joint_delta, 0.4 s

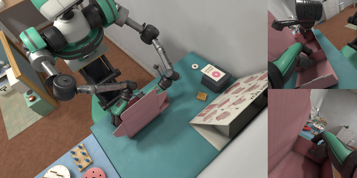R joints 90 4 -119 79 55 -115 167, 513 -104 797, 33 -36 -87, 9 -91 41, 15, tips 16 36 124, 24 67 126, 6 64 124, -11 45 62, -22 40 55. L joints 50 34 -46 73 102 -78 -68, 490 105 777, -21 -24 -95, -2 97 -24, 0, tips 13 -41 122, 28 -50 126, 6 -53 126, -10 -43 56, -22 -42 50. Torso joints 224. Camera 921 -145 1633, -53 23 -82, 60 78 -17

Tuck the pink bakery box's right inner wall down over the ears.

R506645611627524605559512t499490500i499507499m500508500r500500502l501500500 L493507502514498507498500t506476489i492511496m498518489r500500500l500500500 T498
